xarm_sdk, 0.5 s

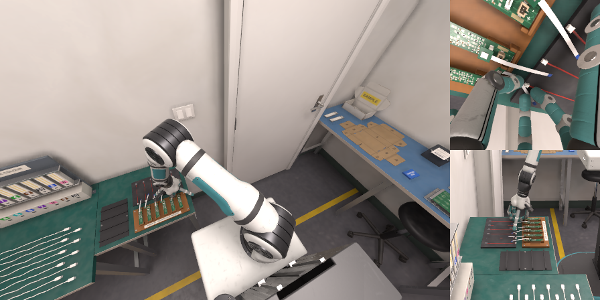R 528 264 822, 21 -9 -97, 89 -39 23, 17, tips 0 -17 146, 109 -36 133, 10 13 146, -9 13 146, -109 -36 133. Base. Camera 12 159 1731, 58 -26 -77, -40 -92 0
arm.set_servo_cartesian([527.9, 264.5, 822.4, 166.5, -0.1, 66.2])
arm.set_gripper_position(89)
arm.move_thumb(0.0, -16.5, 146.4)
arm.move_index(109.1, -35.6, 132.6)
arm.move_middle(9.5, 13.3, 146.5)
arm.move_ring(-9.4, 12.9, 146.3)
arm.move_little(-108.8, -35.7, 132.5)
base.move(0.0, 0.0, 0.0)

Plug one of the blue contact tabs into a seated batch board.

arm.set_servo_cartesian([525.5, 262.1, 839.7, 179.1, 0.0, 66.2])
arm.set_gripper_position(78)
arm.move_thumb(0.0, -16.2, 146.5)
arm.move_index(112.3, -36.4, 129.5)
arm.move_middle(8.8, 12.7, 146.6)
arm.move_ring(-8.8, 12.2, 146.8)
arm.move_little(-112.4, -36.5, 129.2)
